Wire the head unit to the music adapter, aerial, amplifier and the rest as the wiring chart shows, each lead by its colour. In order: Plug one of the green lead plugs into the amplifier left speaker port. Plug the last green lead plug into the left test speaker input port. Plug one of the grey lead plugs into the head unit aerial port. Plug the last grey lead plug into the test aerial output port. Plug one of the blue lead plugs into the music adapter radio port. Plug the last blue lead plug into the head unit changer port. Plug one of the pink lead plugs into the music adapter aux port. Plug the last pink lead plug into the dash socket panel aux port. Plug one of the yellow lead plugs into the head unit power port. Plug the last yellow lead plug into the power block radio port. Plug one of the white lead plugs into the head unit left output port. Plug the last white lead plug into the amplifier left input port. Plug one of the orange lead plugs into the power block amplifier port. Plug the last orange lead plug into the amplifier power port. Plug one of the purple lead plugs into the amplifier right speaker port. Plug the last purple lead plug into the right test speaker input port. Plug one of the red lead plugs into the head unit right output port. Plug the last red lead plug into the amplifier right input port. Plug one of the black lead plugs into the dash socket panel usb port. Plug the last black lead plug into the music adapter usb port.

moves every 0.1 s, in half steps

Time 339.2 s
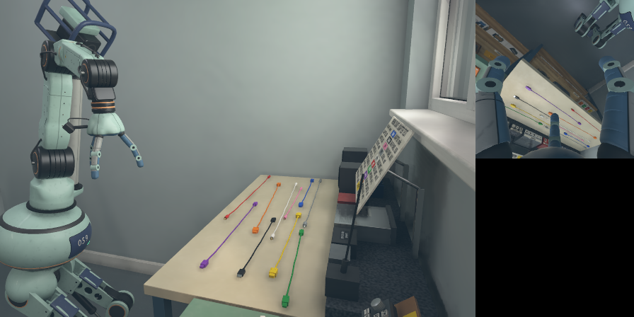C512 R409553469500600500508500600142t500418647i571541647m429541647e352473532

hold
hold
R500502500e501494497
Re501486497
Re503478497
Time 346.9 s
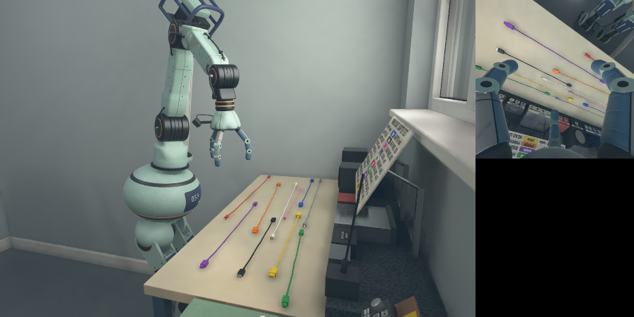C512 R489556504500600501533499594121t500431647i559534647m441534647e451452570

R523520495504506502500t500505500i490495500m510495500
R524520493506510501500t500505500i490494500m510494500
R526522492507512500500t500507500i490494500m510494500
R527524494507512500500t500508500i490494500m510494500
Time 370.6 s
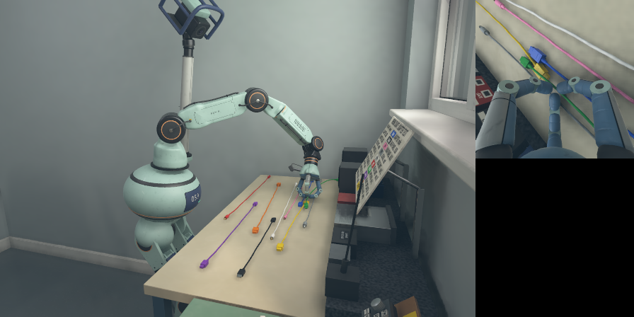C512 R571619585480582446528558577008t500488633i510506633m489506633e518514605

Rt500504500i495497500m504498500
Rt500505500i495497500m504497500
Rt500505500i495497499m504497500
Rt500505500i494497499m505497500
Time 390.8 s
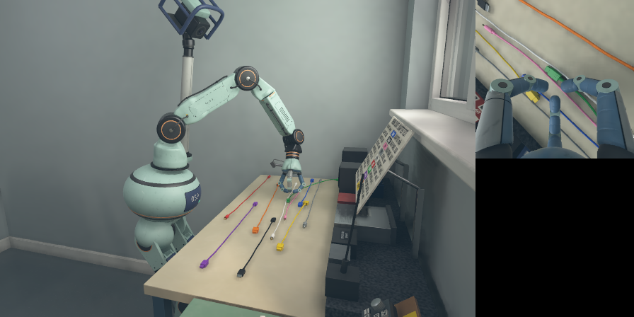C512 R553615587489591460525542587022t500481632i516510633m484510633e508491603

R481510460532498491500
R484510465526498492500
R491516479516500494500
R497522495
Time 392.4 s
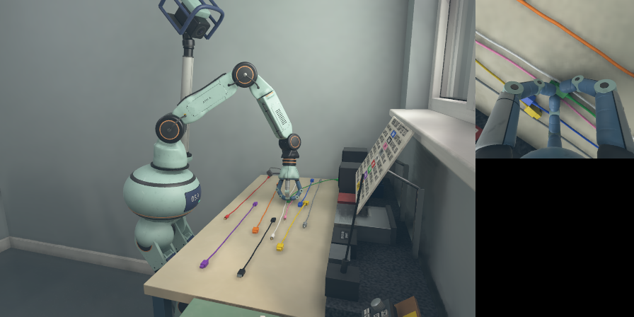C512 R550621582494597475527526593010t500493632i515508633m486508633e506488593

R500498500t500502497i494497496m507497496
R500486500t500502498
R498472501
R494470506500506500500
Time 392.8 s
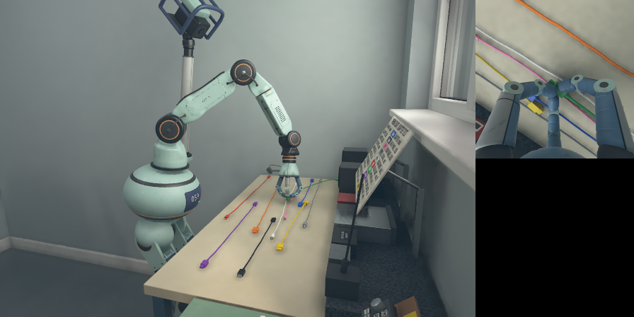C512 R550617582494597475527526593008t500495630i515507632m487505632e505486593

R494484506m506499497
hold
hold
hold
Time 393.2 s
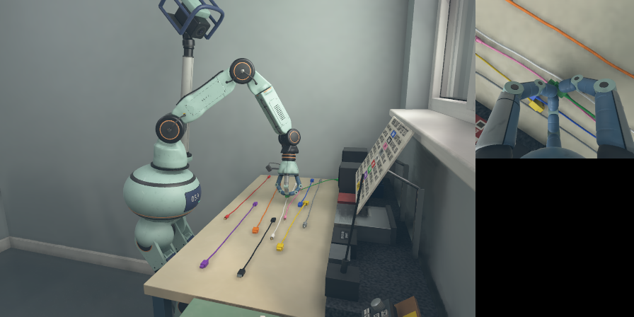C512 R549616583493597475529526592007t500495630i515507632m487505632e504484593

hold
hold
hold
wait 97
R491490508500506500500
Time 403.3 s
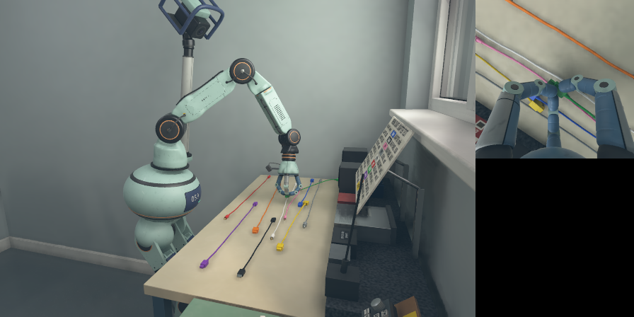C512 R549616583493597475529526592007t500495630i515507632m487505632e504484593

R479484519500516500500
R469488530500530500500
R466498535501540502500
R473516528501536502500
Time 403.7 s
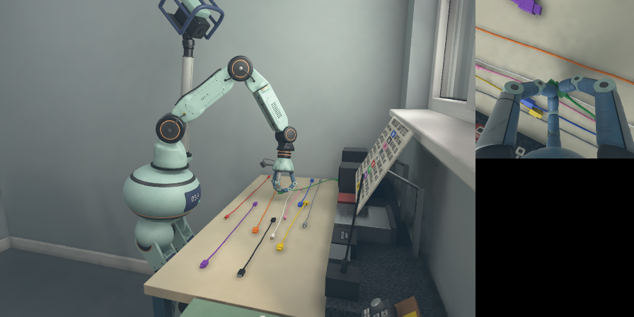C512 R543613589488597477547526584007t500495630i515507632m487505632e502481596

R484534515501524502500
R492536506501512502500
R498526501
R500512500t500497501i495499498m504501498
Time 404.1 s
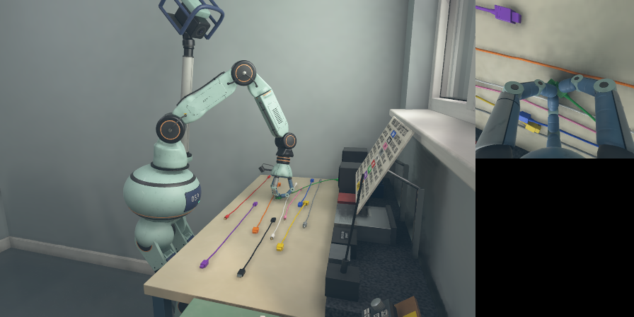C512 R541620591484596479557526578007t500495630i515507632m487505632e505486597

R500504500t500491502i499501499m500503500
Rt500487502i501502500m498504501
Ri501502500m497504500
Rm497503500
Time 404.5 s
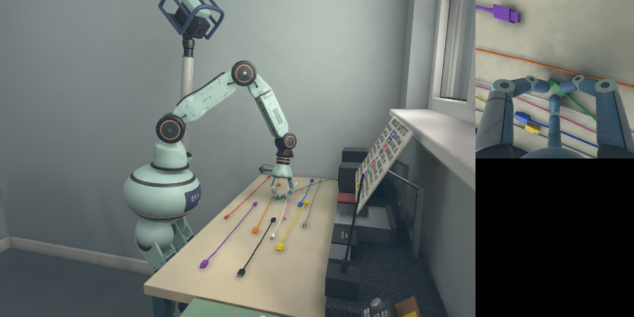C512 R541621591485596479556526578019t500482632i516509632m485509632e505486597

Rm499501500
hold
R500498500
R500484500
R501470502498500501500
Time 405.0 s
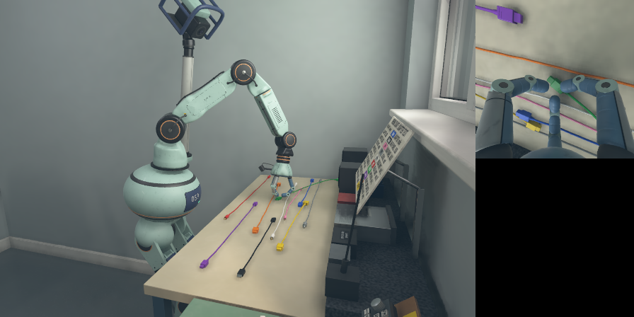C512 R541618591485596479556526578021t500482632i516509632m484509632e504485597

R509466511490500507500
R520468523481500515500t500501500
R532480534473500520500t500502499i497498498m503498498
R542494537469500523500t500503500i498499500m503499500
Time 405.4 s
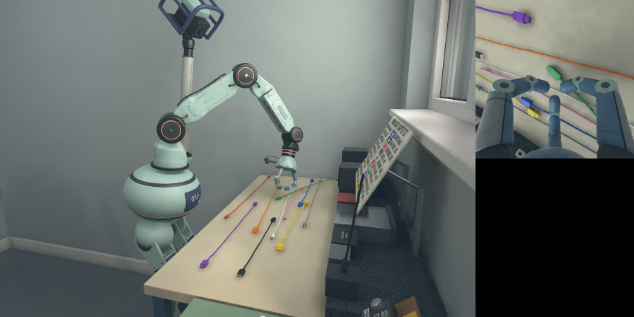C512 R546612596474590464552544573018t500483632i515508632m485508632e506488603

R538502535474500519500t500502499i498499499m502499499
R529504526480500513500t500499501i501501501m499501501
R516504513488500508500t500501499i498499499m502499499
Rt500499501i501500501m499500501
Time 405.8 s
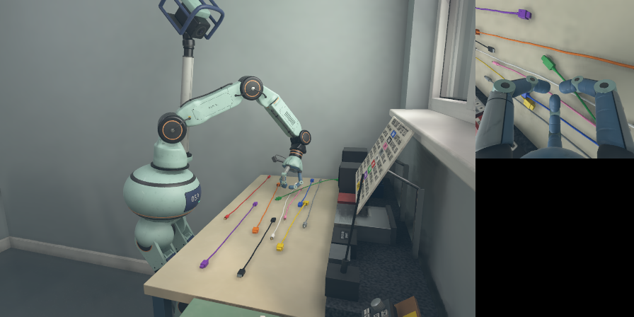C512 R551613600466582454548557567015t500484632i513508632m487508632e512501611

Rt500501499i498499499m502499499
Rt500503498i495497497m504497497
R499500498t500504498m505497497
R490506492499504498500t500499501i501501501m498501501
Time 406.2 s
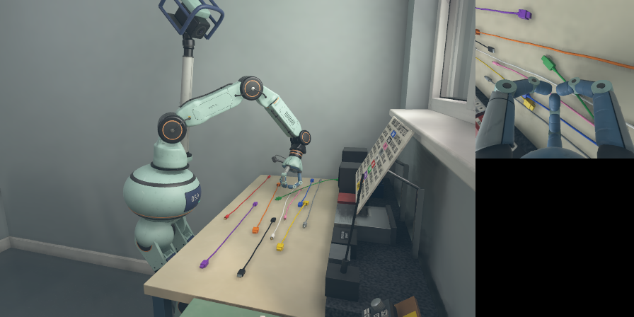C512 R550613600466582454548557567008t500487630i510506630m490506630e512501611

R483514485499510498500t500498502i504502503m497502503
R478518481500510500500t500498502
R478518481500510500500
R480516480500510500500
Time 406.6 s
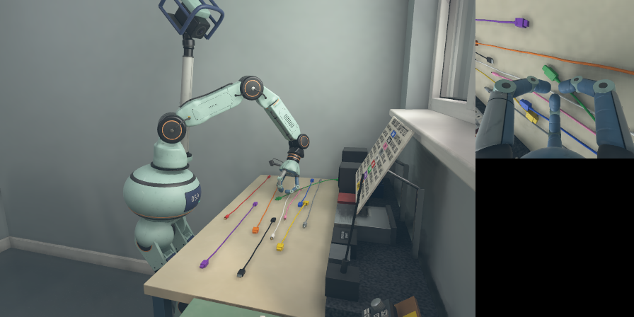C512 R546616596464582456553557563014t500485632i513508632m487508632e512501608

R480516480500510500500
R484520487500506500500
R493522493
R498518497
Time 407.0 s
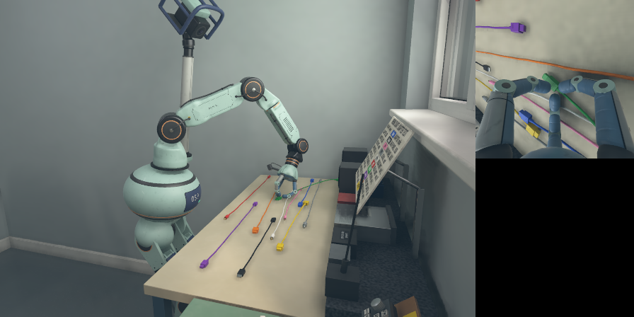C512 R543620593461582457556557560015t500485632i514508632m487508632e513502606

R499512498t500505500i496498500m504498500
R499508498
R499508498t500505500i496498500m504498501
R499508498t500499500i500501500m504499500
R499510498t500503498i496499498m503499498
Rt500504498i494498497m505498497
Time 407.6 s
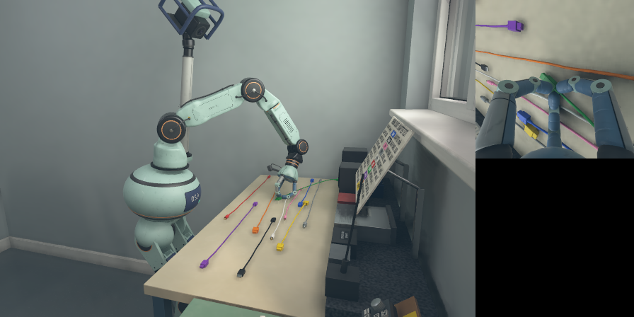C512 R543622593462582457556557560008t500487633i512505633m490505633e514503606

hold
Ri494499497
hold
R497506499
R497492499
R500472500499500498500
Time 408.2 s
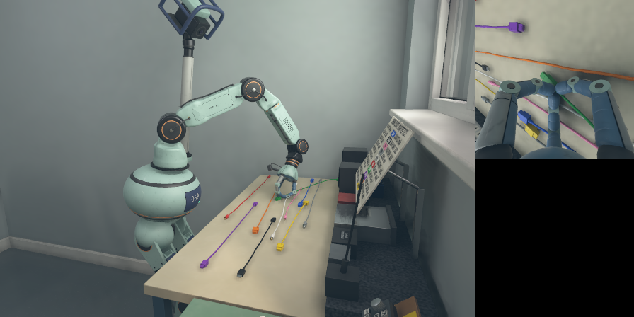C512 R543620593462582457556557560003t500491631i509504631m491504632e513502606

R504450502499498498500t500502499i495498497m505499497
R507438507498492501500t500502499i495498497m505499497
R519432521498476501500t500503498i494497496m506498496
R532436537497460502500i493497496m507498496
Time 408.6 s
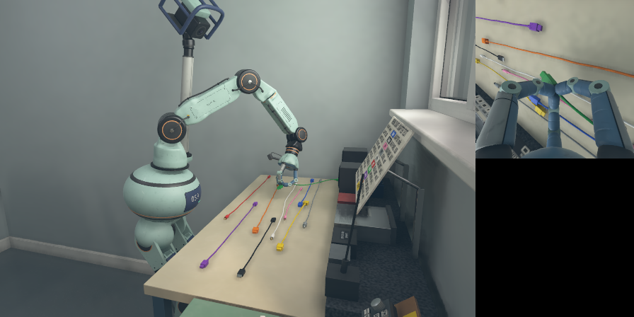C512 R545608595466582454551557565002t500492630i509504631m491503632e509494608

R547452553495450503500t500503498m508497495
R562476564497446502500t500504499i492496495
R566490567497444502500t500504498i491496494m509497494
R563496566495444503500
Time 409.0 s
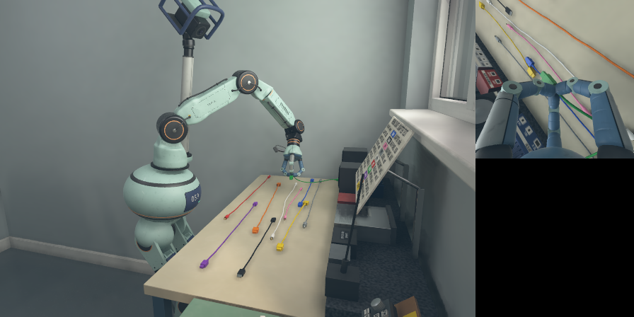C512 R560601610488580441516560578001t500493630i509504632m491503632e506494618

R561500563496444501500t500504498m509496494
R560502561496442501500
R560502561496442501500
R559502559496444498500
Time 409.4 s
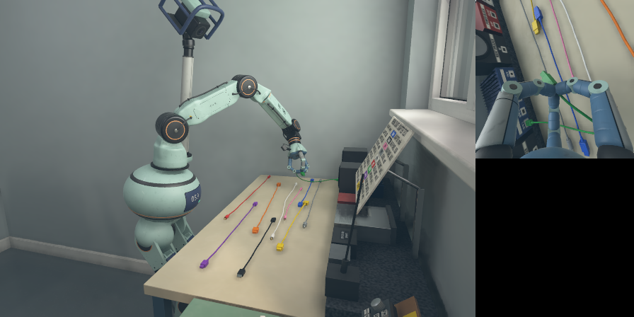C512 R572601622510578438485563577001t500493631i509504632m491503632e506499626

R558500558496442498500
R559500559496442498500
R560502561496442498500
R561504560498442497500
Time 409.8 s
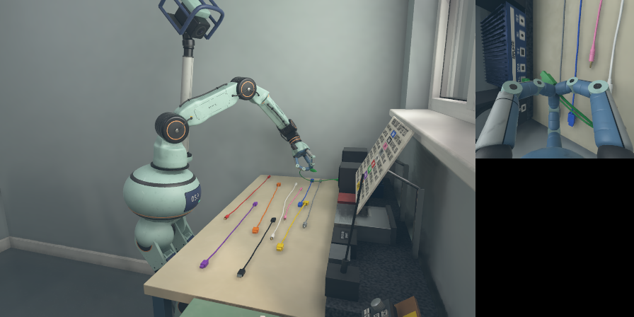C512 R585601635536576446455565561001t500494631i509504632m491503632e505501631

R564506561498442497500
R565508562498444497500
R567516554498448497500
R567526540498452497500
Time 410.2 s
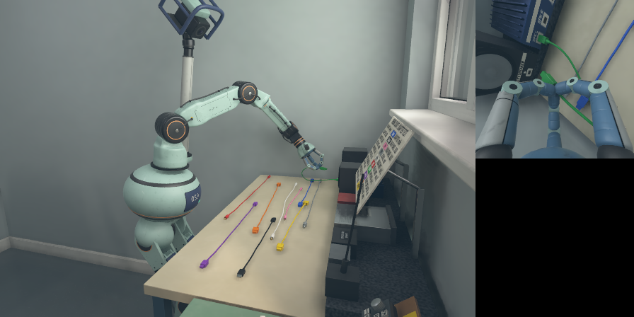C512 R602604650558574466434567534001t500494631i509504632m491503632e506506633

R563530516499460496500
R555530497501470497500
R544528487501482497500
R534524487
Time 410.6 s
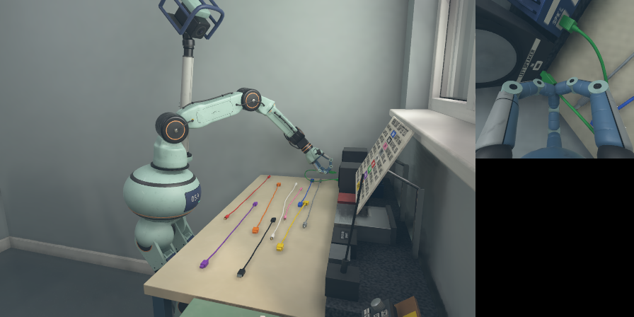C512 R613610651564573477430568520001t500494631i509504632m491503632e510514631

R518514491
R505504497
hold
hold
hold
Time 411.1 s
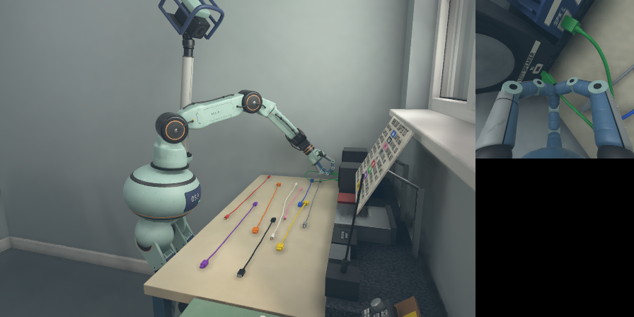C512 R615611650565573477430568521001t500494631i509504632m491503632e511516630

R502500499
R506500498503498501500
R509500496503496501500
R511500495503496501500
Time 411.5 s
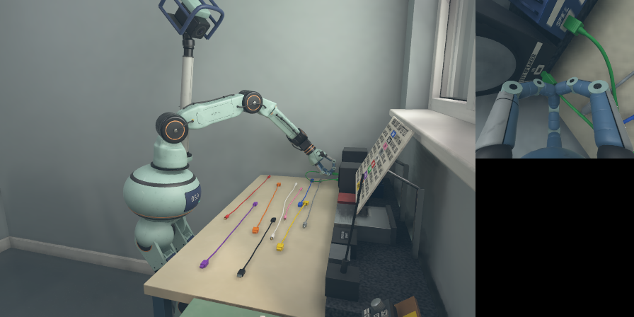C512 R616611649565573480429568520001t500494631i509504632m491504632e512516629

R511500495503496501500
R511500498503496501500
R511502498503496501500
R509504499
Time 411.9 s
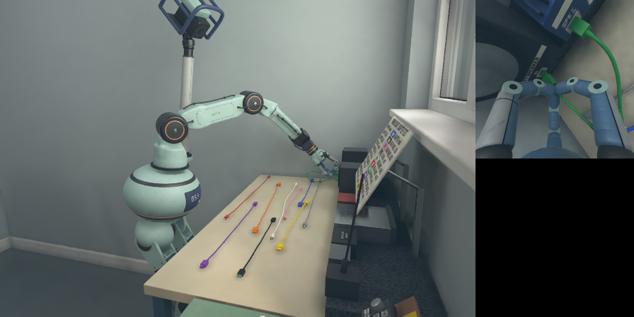C512 R618611649565574482429567520001t500494631i509504632m491504633e512517627

R507504500
R507504503
R504506502
R504506502
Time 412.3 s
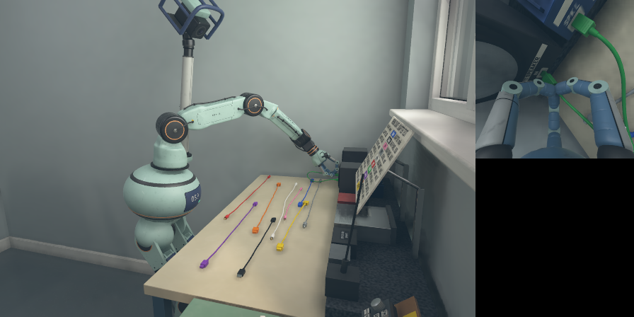C512 R620612649565574483429567520001t500494630i509504632m491504633e513519628

R506504501
R506504501
R506504501
R507504500
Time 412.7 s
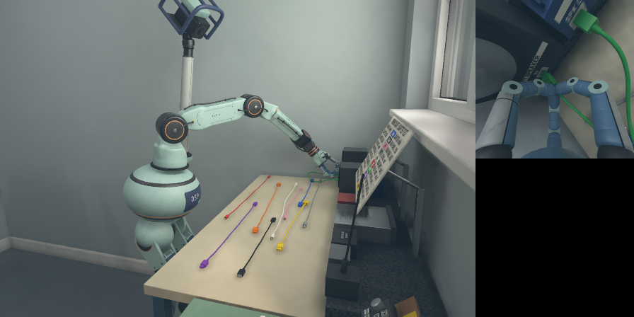C512 R620613650565574483429567520001t500494630i509505632m491504633e513521628

R509502496
R512498492
R515498490
R515498490
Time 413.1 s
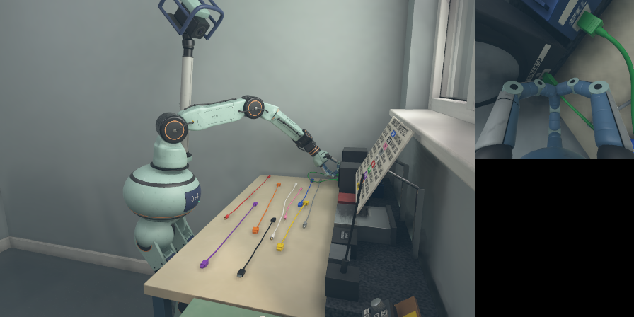C512 R622613649565574483428567520001t500495630i508506632m491505633e514522628

R518500491
R518500491
R519502490
R519504490
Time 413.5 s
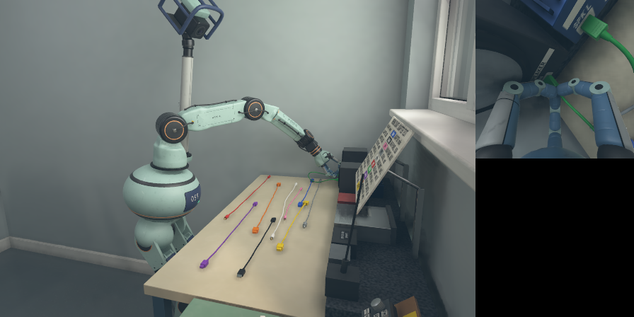C512 R623613649565574483428567520001t500496629i508507632m491506632e514524627

R521502488
hold
R502504499500500500500
R502504499
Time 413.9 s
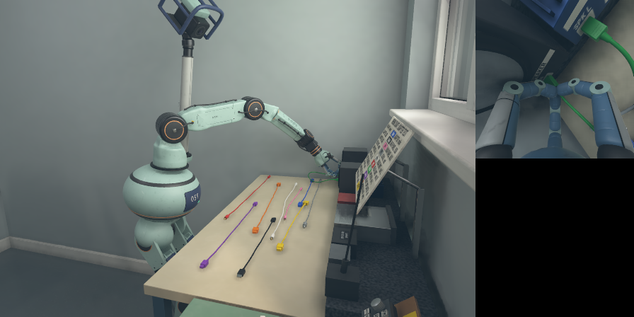C512 R623613649565574483428567519001t500495629i508507632m491506632e514524627

hold
hold
hold
hold
R513502494
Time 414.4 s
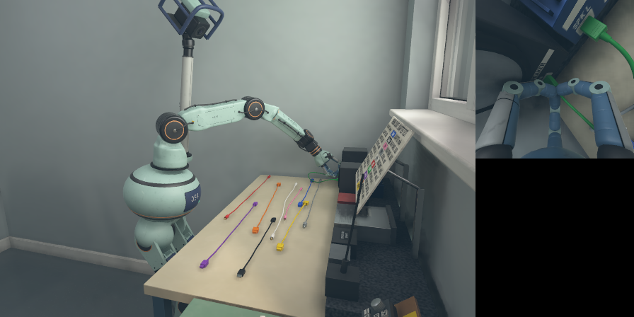C512 R623613649565574483428567519001t500495629i508507632m491506632e514524627

R516502492i491493494m510494493
R508502494t500499500i494495496m507496495
R503504498t500493502i500498499m500499498
R502504499t500490503i505501500m496502500
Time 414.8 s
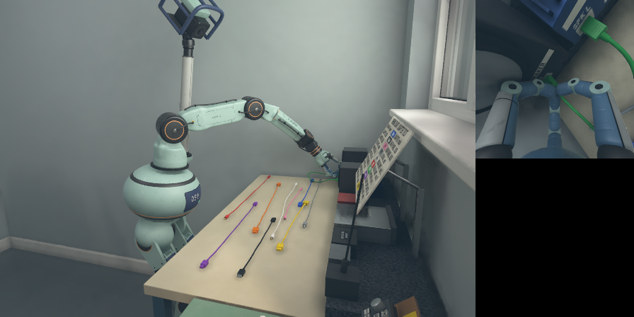C512 R623613648565574483428567519003t500492629i509506631m491505631e514524627

R499502498t500490504i505502501m495503501
R497500499t500491504i506502502
R497494499t500491505i502501501
R494486502t500492505
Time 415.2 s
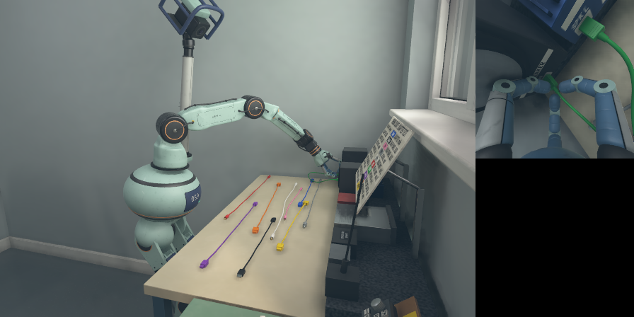C512 R622612649565574483428567519015t500484632i514508632m486508632e514522627

R484476506t500498502
R469462511498500501500t500501500
R454452511494500502500t500503499
R447456485487502506500t500502499
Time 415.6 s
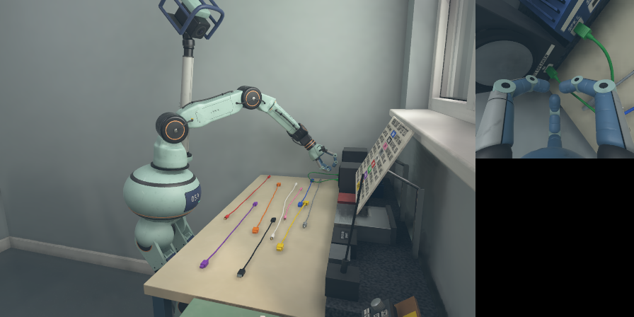C512 R614604650564574481428567517016t500483633i514508632m486508633e511512628

R442466449481502510500
R445480417476502514500t500501499m501500500
R447492398473502518500
R451500393473502520500
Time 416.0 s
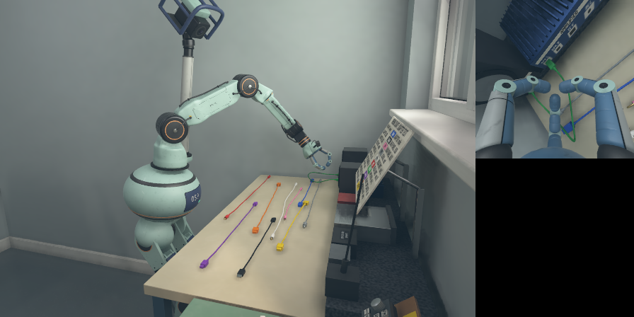C512 R602600631557575467421562506015t500484633i514508632m487508632e507499623

R451502391474504522500
R453502390474504527500
R453500390476504528500
R451502391478504532500
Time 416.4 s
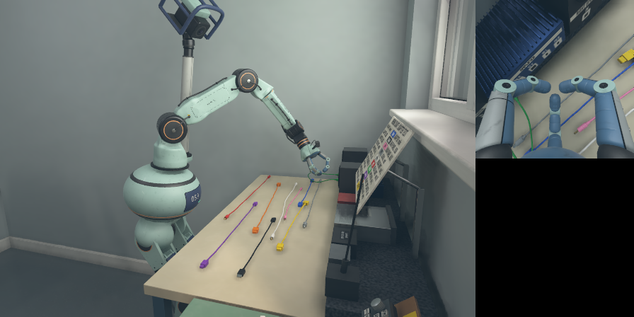C512 R592600606541577452411546497015t500485633i514508632m487508632e506493615

R453500390482502534500
R453502390484502534500
R453500390487504535500
R454500391490504535500
